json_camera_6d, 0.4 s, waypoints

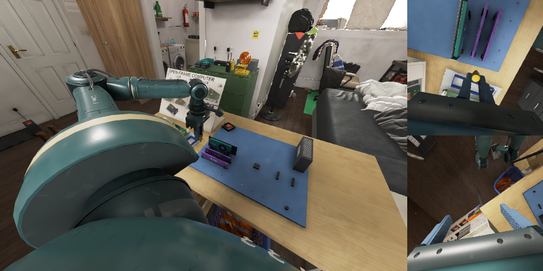R 397 250 17, 0 76 65, -54 -55 64, 110. L -21 2 600, 0 77 64, -49 55 -67, 16. Base. Head 57 40. Camera 497, 0 -77 -64
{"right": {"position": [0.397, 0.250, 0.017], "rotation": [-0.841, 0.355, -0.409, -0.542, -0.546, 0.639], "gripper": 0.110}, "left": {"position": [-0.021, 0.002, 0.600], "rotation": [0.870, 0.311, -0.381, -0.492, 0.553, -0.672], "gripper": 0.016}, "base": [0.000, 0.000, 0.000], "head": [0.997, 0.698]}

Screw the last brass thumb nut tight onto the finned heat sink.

{"right": {"position": [0.397, 0.250, 0.016], "rotation": [-0.841, 0.355, -0.409, -0.542, -0.546, 0.639], "gripper": 0.110}, "left": {"position": [-0.133, -0.074, 0.672], "rotation": [0.963, 0.171, -0.207, -0.268, 0.617, -0.740], "gripper": 0.000}, "base": [0.000, 0.000, 0.000], "head": [0.996, 0.697]}
